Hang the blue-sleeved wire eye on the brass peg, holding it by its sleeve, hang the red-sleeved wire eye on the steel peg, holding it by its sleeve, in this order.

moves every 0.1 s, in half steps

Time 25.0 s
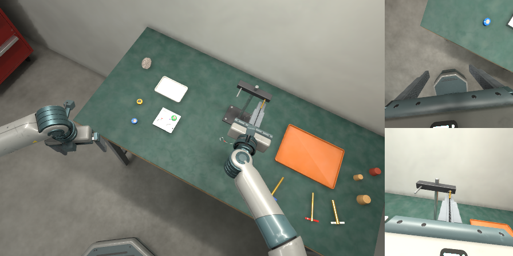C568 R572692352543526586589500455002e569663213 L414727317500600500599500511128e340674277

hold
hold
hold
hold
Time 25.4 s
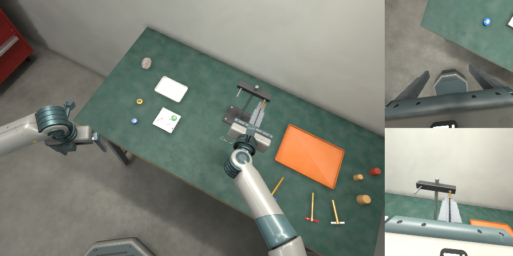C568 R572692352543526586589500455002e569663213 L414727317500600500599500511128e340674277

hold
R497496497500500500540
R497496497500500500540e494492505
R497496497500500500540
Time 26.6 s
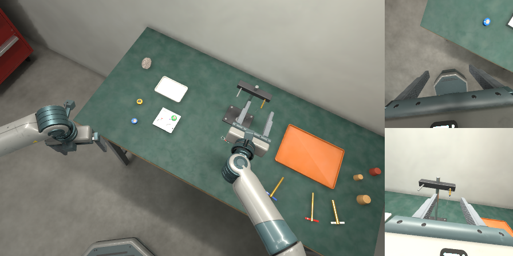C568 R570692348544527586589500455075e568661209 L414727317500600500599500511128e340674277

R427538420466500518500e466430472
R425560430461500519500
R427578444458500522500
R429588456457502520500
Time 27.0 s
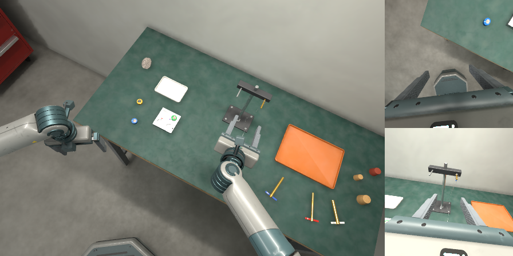C568 R558699335540548578589500455075e564651205 L414727317500600500599500511128e340674277

R429590463458502522500
R432590466460502521500
R439584471464500520500 L497498497
R449568477469500516500e475482542
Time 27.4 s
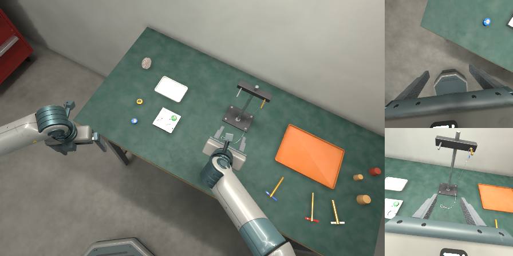C568 R549712331535565567589500454075e559646211 L414728317500600500599500511128e340674277

R467544486e483490530
Re489492517
hold
hold
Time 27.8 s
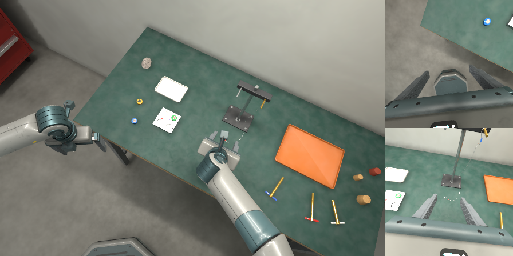C568 R544719329531574559589500454075e557645214 L414728317500600500599500511128e340674277

hold
hold
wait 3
R500504500488490492460
R501510504476480484460
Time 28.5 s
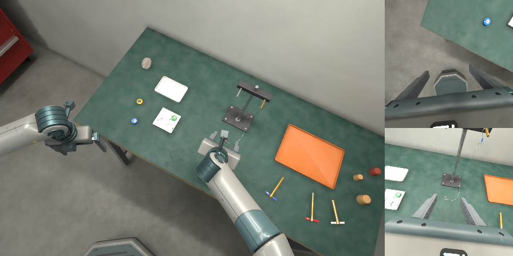C568 R544719329531575559589499454075e556644214 L414727317500600500599500511128e340674277

R501514507465470477460
R501518510457464474472
R502520512450458472500
R503522513444452471500
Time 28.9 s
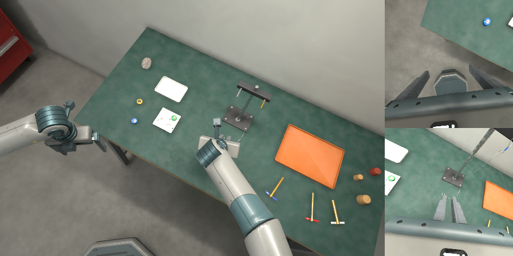C568 R545723331533583546594476477016e551641221 L414727317500600500599500511128e340674277

R503524513441446474500
R503526516438442476500
R503526516439440481500
R503526516439440483500
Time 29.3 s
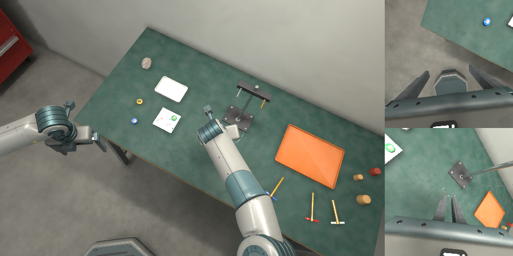C568 R546727333533591527591462515016e545642234 L414727317500600500599500511128e340674277

R503528516439438486500e475546594
R504528515438438489500e479558596
R506530516438436495500e476562596
R507530515439438499500e467560594
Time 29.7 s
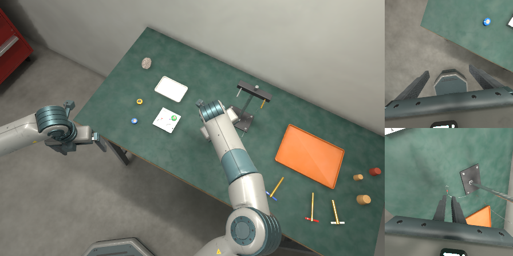C568 R546731336532594509580468551016e541649248 L414727317500600500599500511128e340674277

R508528512444442502500
R505524509451448504500
R505520506458456506500
R504520505465462506500
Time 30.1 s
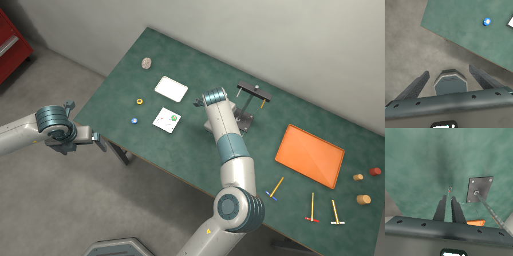C568 R548736338531595491561488578016e536656260 L414728317500600500599500511128e340674277

R507526502474472506500
R507530499483480504500
R506524498
R503514497
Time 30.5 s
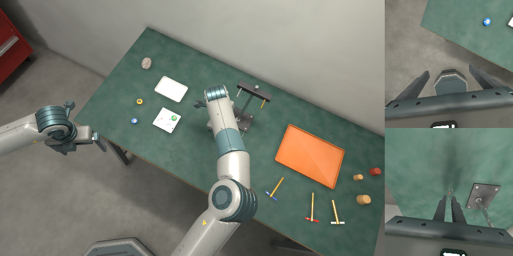C568 R549741338529594483550500587016e534661265 L414728317500600500599500511128e340674277

hold
hold
hold
R505514493500496500500
R511528491500492500500
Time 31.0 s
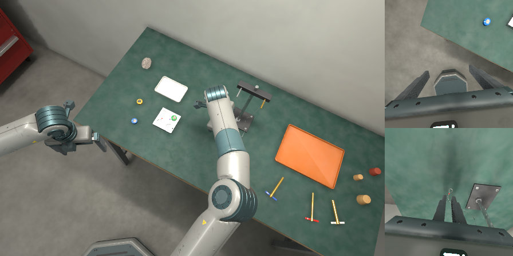C568 R549741339530594483550500587016e534662265 L414727317500600500599500511128e340674277

R514538488499490498500
R512538490500490500500
R509532492
R503524495
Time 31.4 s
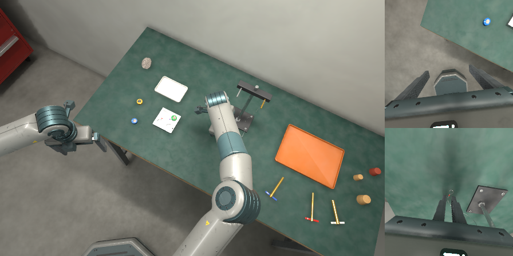C568 R552748337530594484545500589016e536663264 L414727317500600500599500511128e340674277

R502514496
R500506497
hold
hold
hold
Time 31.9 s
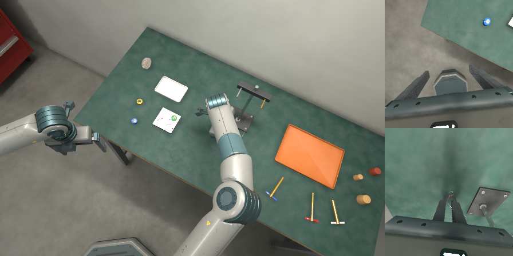C568 R552749337530594485545500590016e537664264 L414727317500600500599500511128e340674277

R499500498500500500484
hold
hold
hold
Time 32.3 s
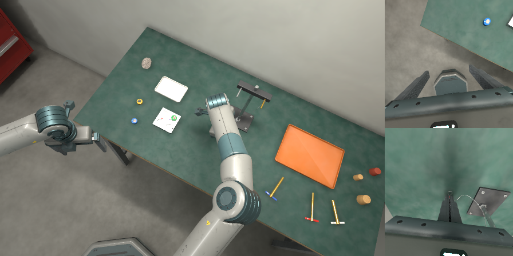C568 R552749337530594485545500590002e537664264 L414727317500600500599500511128e340674277

hold
hold
hold
hold
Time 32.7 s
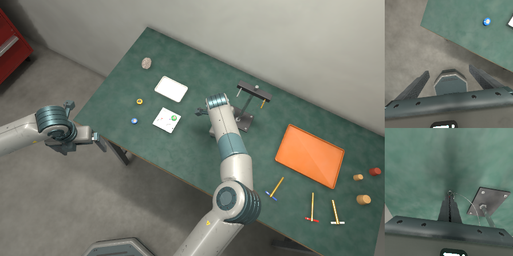C568 R552749337530594485545500590002e537664264 L414727317500600500599500511128e340674277

hold
hold
hold
hold
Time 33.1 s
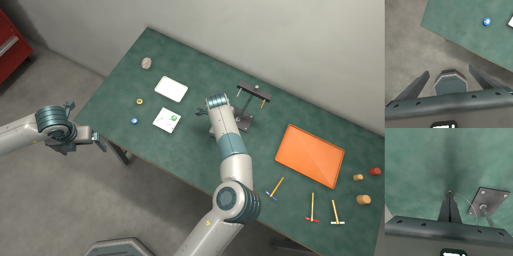C568 R552749337530594485545500590002e537664264 L414727317500600500599500511128e340674277

hold
hold
hold
hold
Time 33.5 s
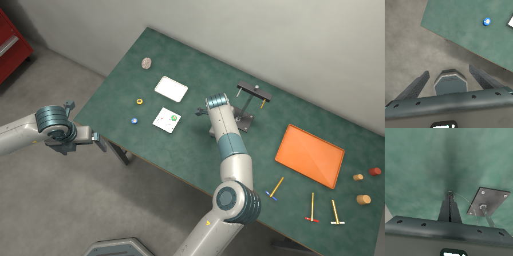C568 R552749337530594485545500590002e537664264 L414727317500600500599500511128e340674277

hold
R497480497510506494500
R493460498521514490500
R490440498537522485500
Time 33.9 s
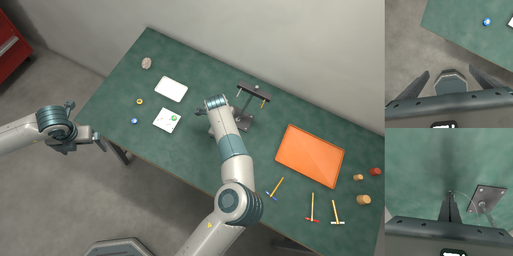C568 R552747337533594489548494588002e537662263 L414728317500600500599500511128e340674277

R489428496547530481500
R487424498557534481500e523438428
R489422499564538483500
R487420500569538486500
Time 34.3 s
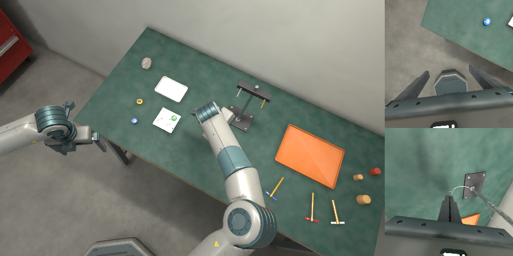C568 R550736337542590510560464571002e541652252 L414727317500600500599500511128e340674277

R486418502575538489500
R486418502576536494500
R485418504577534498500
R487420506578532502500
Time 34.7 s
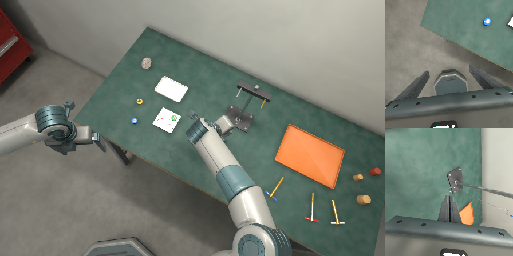C568 R548723338550579536569439538002e544644239 L414727317500600500599500511128e340674277

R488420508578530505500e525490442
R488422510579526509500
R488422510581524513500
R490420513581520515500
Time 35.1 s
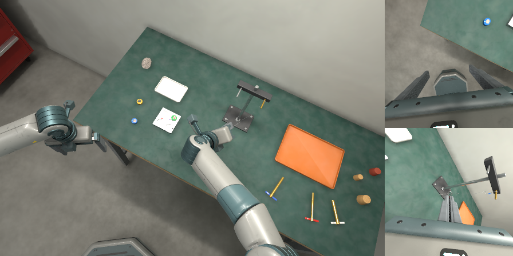C568 R547712340553561559575434500002e548643230 L414727317500600500599500511128e340674277

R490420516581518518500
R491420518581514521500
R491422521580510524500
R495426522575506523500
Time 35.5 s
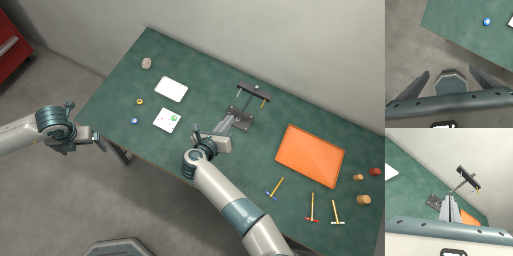C568 R546700343553539576581450469002e556649225 L414727317500600500599500511128e340674277

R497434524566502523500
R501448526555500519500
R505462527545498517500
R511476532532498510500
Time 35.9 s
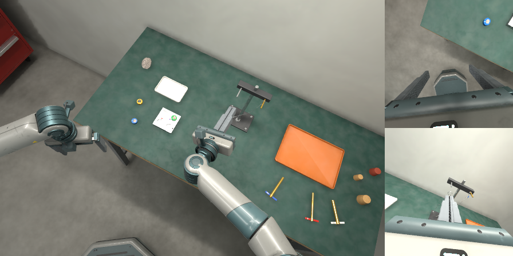C568 R546693347550521584585470457002e562659224 L414727317500600500599500511128e340674277

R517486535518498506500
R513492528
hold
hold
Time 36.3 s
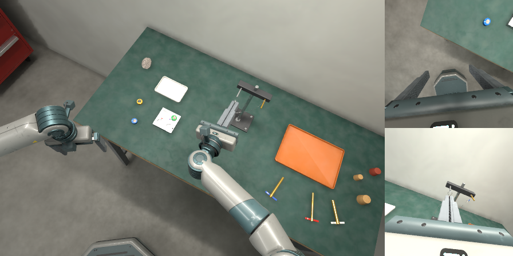C568 R548692352549517586586474456002e563662226 L414728317500600500599500511128e340674277

hold
hold
hold
hold
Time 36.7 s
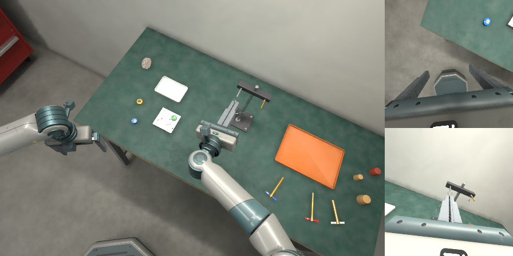C568 R548692352549517586586474456002e564662226 L414727317500600500599500511128e340674277

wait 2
R502496506
R506494513
R510494521
R511494522
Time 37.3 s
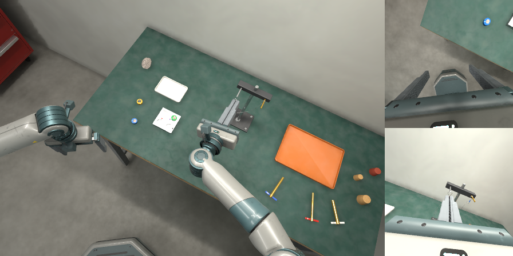C568 R549692354549517586586474456002e563662227 L414727317500600500599500511128e340674277

R511494525
R513496528
R516498534
R517500535
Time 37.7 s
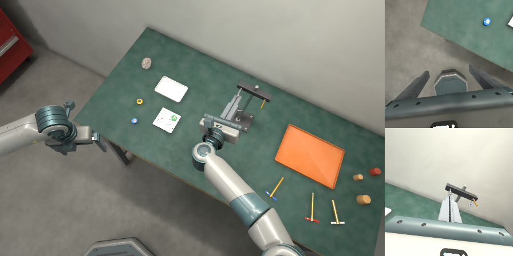C568 R552691358549517586586474456002e562661229 L414727317500600500599500511128e340674277

R512498527
R507498515
hold
hold
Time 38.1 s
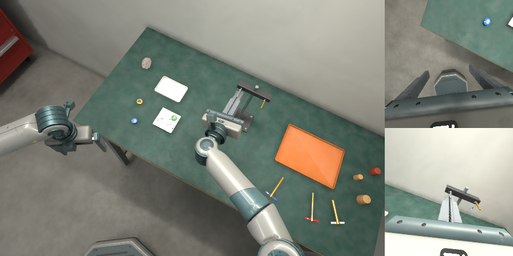C568 R553692362549517586586474456002e561661231 L414728317500600500599500511128e340674277

hold
hold
hold
hold
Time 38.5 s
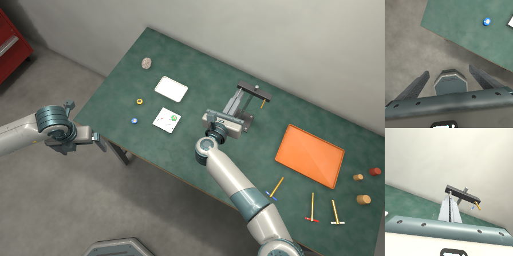C568 R553692362549517586586474456002e561661231 L414727317500600500599500511128e340674277

R499496496500500500540
R499496496500500500540
R499496496500500500540
hold
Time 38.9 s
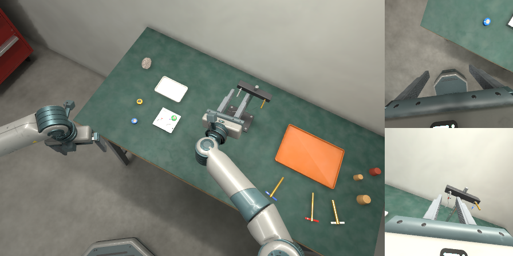C568 R553692362549517586586474456045e561661231 L414727317500600500599500511128e340674277

R495496494
R485496476
R471492454
R455486422
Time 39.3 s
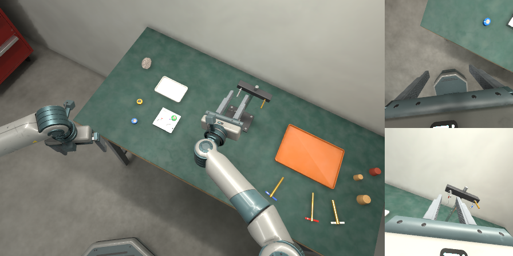C568 R552692360549517586586474456045e562661230 L414728317500600500599500511128e340674277

R442478400e514492457
R438476393e512488456
R443478402e507488462
R462486433e505492478
